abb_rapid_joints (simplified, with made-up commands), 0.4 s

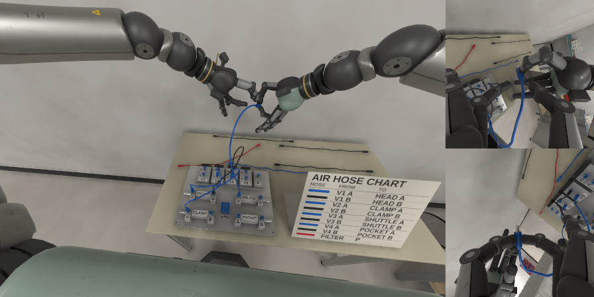R joints 114 53 -98 115 -46 11 -48, 578 -71 1263, 38 64 -67, -70 -27 -66, 6, tips 0 -15 130, 23 79 145, 0 9 131, -23 77 145. L joints 127 39 -116 110 -22 22 -106, 562 -31 1294, 21 -76 -61, -39 -64 66, 29, tips 0 24 145, 23 -101 130, 0 -22 147, -23 -102 129. Torso joints 830. Base. Head 6 49. Camera 133 7 1554, 65 7 -76, 10 -99 0
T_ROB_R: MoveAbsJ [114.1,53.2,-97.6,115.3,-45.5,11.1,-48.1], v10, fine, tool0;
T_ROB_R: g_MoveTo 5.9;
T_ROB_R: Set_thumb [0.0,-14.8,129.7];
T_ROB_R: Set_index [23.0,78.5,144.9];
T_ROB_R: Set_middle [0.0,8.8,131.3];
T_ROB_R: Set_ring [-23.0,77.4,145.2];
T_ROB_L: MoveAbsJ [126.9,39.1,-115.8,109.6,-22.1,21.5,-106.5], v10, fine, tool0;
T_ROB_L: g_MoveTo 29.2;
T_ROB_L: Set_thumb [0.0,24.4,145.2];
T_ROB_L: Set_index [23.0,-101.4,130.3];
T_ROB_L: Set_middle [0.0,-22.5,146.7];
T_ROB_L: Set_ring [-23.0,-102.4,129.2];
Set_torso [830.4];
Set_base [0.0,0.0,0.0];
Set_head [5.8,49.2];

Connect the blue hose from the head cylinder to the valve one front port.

T_ROB_R: g_MoveTo 0.0;
T_ROB_R: Set_thumb [0.0,0.7,119.1];
T_ROB_R: Set_index [23.0,78.9,144.9];
T_ROB_R: Set_middle [0.0,-16.1,111.9];
T_ROB_R: Set_ring [-23.0,77.5,145.1];
T_ROB_L: MoveAbsJ [126.6,38.7,-115.8,109.3,-21.9,21.3,-106.4], v10, fine, tool0;
T_ROB_L: g_MoveTo 29.5;
T_ROB_L: Set_thumb [0.0,24.3,145.2];
T_ROB_L: Set_index [23.0,-103.3,129.1];
T_ROB_L: Set_middle [0.0,-23.3,147.2];
T_ROB_L: Set_ring [-23.0,-102.8,129.7];
Set_base [0.0,0.2,0.0];
Set_head [5.9,49.1];
